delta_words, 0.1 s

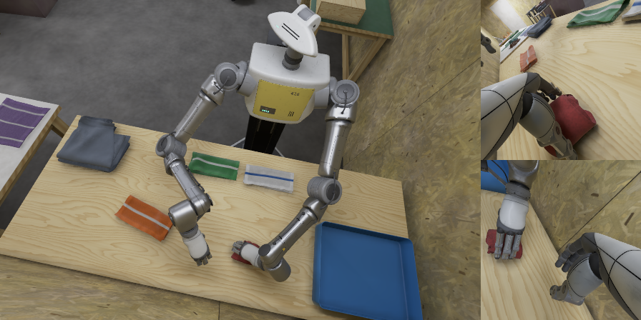R -75 967 59, 0 100 0, 42 0 -91, 35, tips 14 25 134, 25 77 135, 7 76 135, -11 76 131. L 122 1113 55, 0 100 0, 88 0 -48, 104, tips 9 10 133, 25 -111 135, 7 -112 136, -12 -113 132. Base. Camera 1150, 7 90 42, 100 -8 0

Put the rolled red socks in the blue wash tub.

R right 0 close 1t500500500i500500500m500500500 L left 1 down 16 near 1 tipaway 0 close 1t500500500i500498500m500501500 B500500500
